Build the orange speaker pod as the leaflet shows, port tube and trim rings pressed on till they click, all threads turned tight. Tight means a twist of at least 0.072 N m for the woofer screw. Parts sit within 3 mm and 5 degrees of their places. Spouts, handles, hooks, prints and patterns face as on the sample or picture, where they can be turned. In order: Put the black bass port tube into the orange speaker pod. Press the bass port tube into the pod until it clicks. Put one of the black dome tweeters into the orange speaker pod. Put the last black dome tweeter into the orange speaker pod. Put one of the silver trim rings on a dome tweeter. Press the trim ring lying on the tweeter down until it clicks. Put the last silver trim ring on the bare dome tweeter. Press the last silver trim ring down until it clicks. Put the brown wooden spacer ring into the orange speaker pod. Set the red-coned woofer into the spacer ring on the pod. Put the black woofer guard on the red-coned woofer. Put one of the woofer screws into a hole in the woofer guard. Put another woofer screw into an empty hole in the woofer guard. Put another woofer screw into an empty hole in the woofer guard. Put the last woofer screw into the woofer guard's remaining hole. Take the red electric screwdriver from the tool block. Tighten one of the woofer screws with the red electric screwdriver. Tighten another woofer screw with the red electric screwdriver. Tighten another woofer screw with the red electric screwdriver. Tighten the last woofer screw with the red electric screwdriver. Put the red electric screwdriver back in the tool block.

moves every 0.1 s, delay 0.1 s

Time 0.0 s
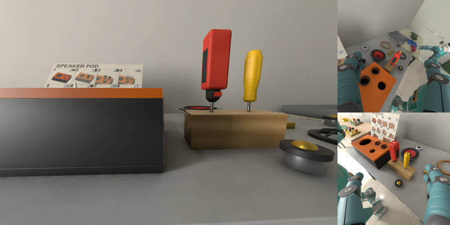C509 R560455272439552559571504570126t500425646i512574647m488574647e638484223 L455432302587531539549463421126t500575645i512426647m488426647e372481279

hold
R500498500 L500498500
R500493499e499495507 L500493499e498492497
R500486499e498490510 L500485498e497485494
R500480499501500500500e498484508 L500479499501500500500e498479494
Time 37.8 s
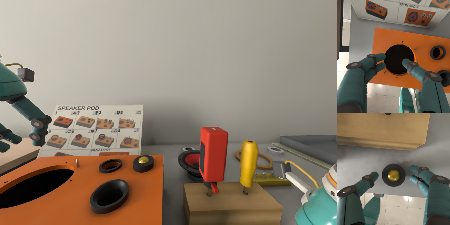C509 R553567284496597524598500519065t500458645i512540647m488541647e626507243 L429525304495595529599501514035t500527646i512475647m488475647e370466245

Rt500512500i500488500m500488500
Rt500512500
Rt500512500i500488500m500488500
Rt500499500i500488500m500488500
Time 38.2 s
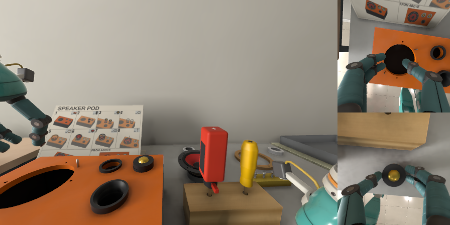C509 R553567284496597524598500519046t500468646i512531647m488532647e626507243 L429525304495595529599501514035t500527646i512475647m488475647e370466245

Rt500505499i500497499m500496499
Rt500512497i500494498m500493498
Rt500520495i500494497m500492497
R500498500t500517495i500492497m500490497
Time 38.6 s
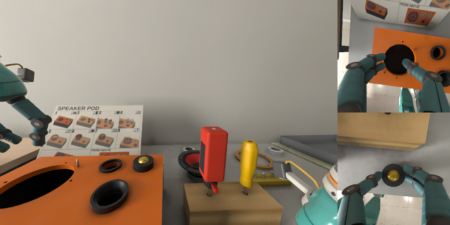C509 R553567284496597524598500519044t500468645i512528647m488530647e626507243 L429525304495595529599501514035t500527646i512475647m488475647e370466245

R500489500500499500500t500517496i500488497m500486497
R500479500m500485496
R500470500501499500500t500515496
R500464499501498500500
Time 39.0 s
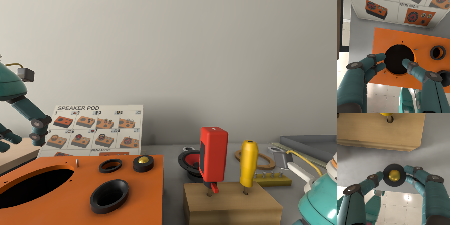C509 R553561284495597524598500520043t500470645i512529647m488531647e626504244 L429525304495595529599501513035t500527646i512475647m488475647e370466245

R500461499
R501461500500498500500
R500461500500498500500 L500500500
R500462500500498500500
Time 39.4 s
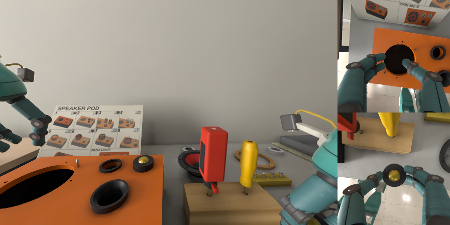C509 R553544284494597525597500523043t500470645i512529647m488531647e627495246 L429525304495595529599501514035t500527646i512475647m488475647e370466245

R500462500
R500462500500498500500
R500461500
R500462500500498500500
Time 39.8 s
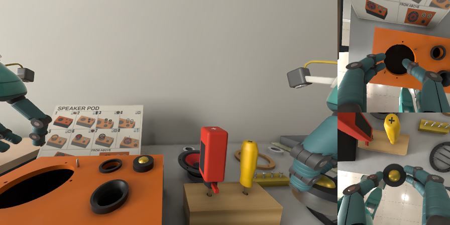C509 R553527283494597525597500525043t500470645i512529647m488531647e628485248 L429525304495595529599501514035t500527646i512475647m488475647e370466245

R499462500
R497462501501498500500
R489465506501497500500
R479472512501497500500
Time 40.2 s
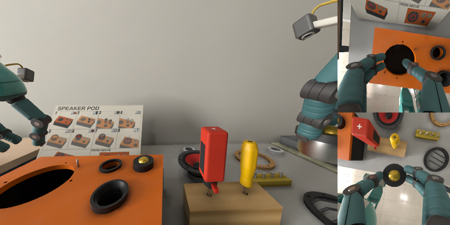C509 R552511284493596526596500528043t500470645i512529647m488531647e626476250 L429525304495595529599501513035t500527646i512475647m488475647e370466245

R466483519500496500500e469489533
R456492523500495500500e463485534
R452497525500493500500e460488533
R452499526500492500500e458495531
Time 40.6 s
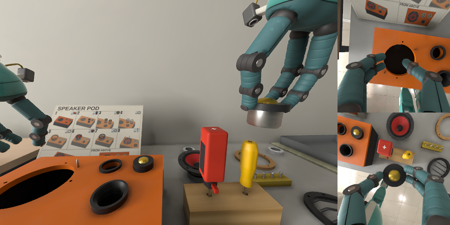C509 R536504292491596525594499535043t500470645i512529647m488531647e614471263 L429525304495595529599501514035t500527646i512475647m488475647e370466245

R455500525499491500500
R459499523499491500500
R469499517499493500500
R479500511500495500500
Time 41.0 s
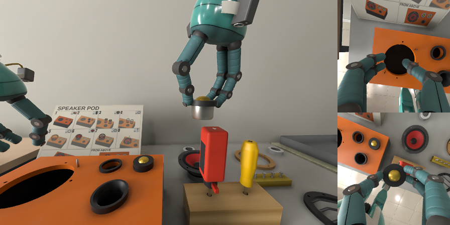C509 R517504303489597521589500546043t500470645i512529647m488531647e596469275 L429525304495595529599501514035t500527646i512475647m488475647e370466245

R490500505
hold
hold
B500500501
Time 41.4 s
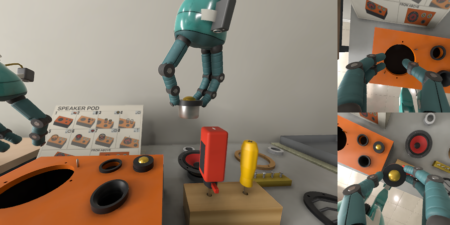C509 R514504304489597521587500549043t500470645i512529647m488531647e590469277 L429525304495595529599501513035t500527646i512475647m488475647e370466245

B502499507
B505496520
B508493535
R501500501 B512491548
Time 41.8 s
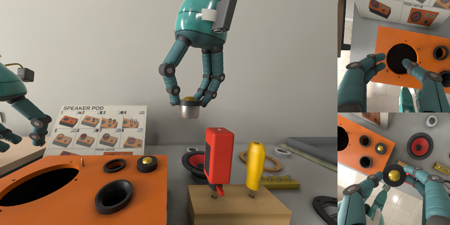C508 R508503302488597521587499550043t500470645i512529647m488531647e586468274 L423524300495595529599501515035t500527646i512475647m488475647e366464242

B515489558
B516488566
B517487571
B518487573
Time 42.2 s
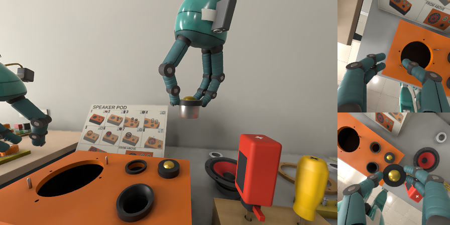C508 R508500306488597521586500551043t500470645i512529647m488531647e586465277 L423521303494595529599501516035t500527646i512475647m488475647e366461246

B518487572
B517487567
B515488561
B512491551
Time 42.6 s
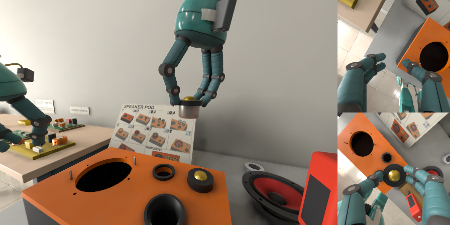C509 R507502307488597521586500551043t500470645i512529647m488531647e585467278 L422523304495595529599501515035t500527646i512475647m488475647e364463247

B509493539
B506495525
B503498511
hold
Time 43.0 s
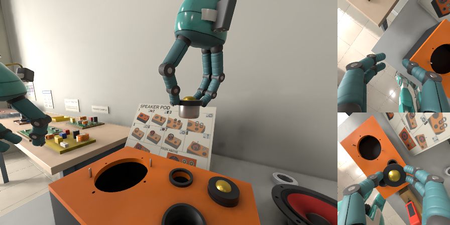C509 R510501304489597521587500549043t500470645i512529647m488531647e587466276 L425522303495595529599501514035t500527646i512475647m488475647e366463244

hold
hold
hold
hold
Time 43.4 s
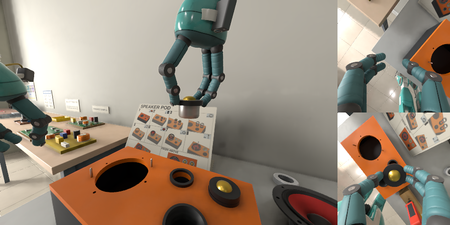C509 R510501304489597521587500549043t500470645i512529647m488531647e587466276 L425522303495595529599501513035t500527646i512475647m488475647e366463245

R499510500
R498522500
R497536500500499500500
R496545501
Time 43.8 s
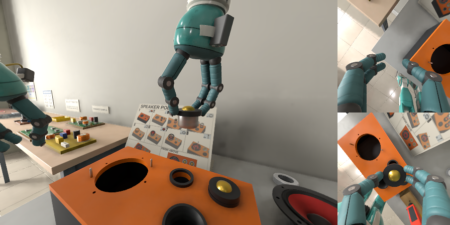C509 R510508304489597521587500549043t500470645i512529647m488531647e587469276 L425522303495595529599501513035t500527646i512475647m488475647e366463245

R496547501499499500500
R497543501
R498533501
R499522500
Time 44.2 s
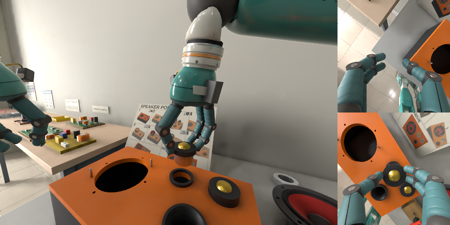C509 R508527304488597520587500550043t500470645i512529647m488531647e587480276 L425522303495595529599501513035t500527646i512475647m488475647e366463244

R500510500
hold
hold
R500500500
R499502500500500499500
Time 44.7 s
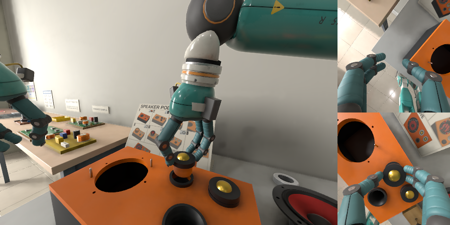C509 R508531304488597520587500550043t500470645i512529647m488531647e587483276 L425522303495595529599501513035t500527646i512475647m488475647e366463244

R498504500500500498500
R498504500501500497500
R498504500
R499504500500500499500
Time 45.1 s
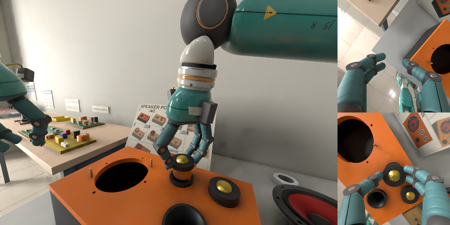C509 R507533304491597521586497550043t500470645i512529647m488531647e586483276 L425522303495595529599501513035t500527646i512475647m488475647e366463244

R500505500
R500505500
R500505500
R501505500
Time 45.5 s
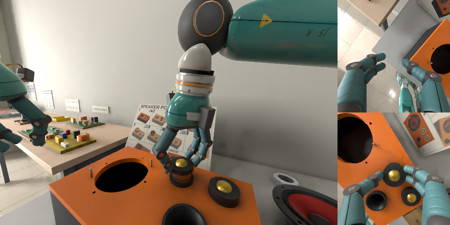C509 R507535304492597521586497550043t500470645i512529647m488531647e585484276 L425522303495595529599501513035t500527646i512475647m488475647e366463244

R501505500
R500505500
R500505500
R500505500
